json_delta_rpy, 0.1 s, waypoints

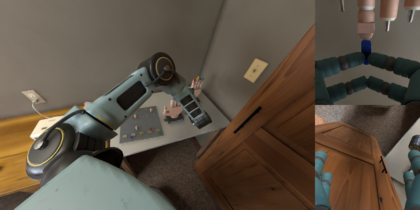R 398 -190 605, 0 0 -100, 0 100 0, 112, tips 19 -66 131, 19 66 131, -19 66 131, -19 -66 131. L 589 258 270, 57 82 2, -82 57 1, 2, tips 19 8 109, 19 -11 110, -19 -6 108, -19 6 108. Base. Head 39 46. Camera 117 50 651, 54 44 -71, 63 -78 0

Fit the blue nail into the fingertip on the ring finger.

{"right": {"position": {"x": 0.1, "y": -0.1, "z": -0.1}}, "left": {"position": {"x": 0.3, "y": -1.2, "z": -13.3}, "grip": 0.00, "thumb": {"thumb_x": 0.0, "thumb_y": -3.4, "thumb_z": -2.3}, "index": {"index_x": 0.0, "index_y": 7.0, "index_z": -6.0}, "middle": {"middle_x": 0.0, "middle_y": 2.3, "middle_z": -1.5}, "ring": {"ring_x": 0.0, "ring_y": -2.3, "ring_z": -1.5}}, "base": {"forward": -0.2, "left": 0.0, "turn_left": 0.0}, "head": {"pan": -0.1, "tilt": 0.0}}
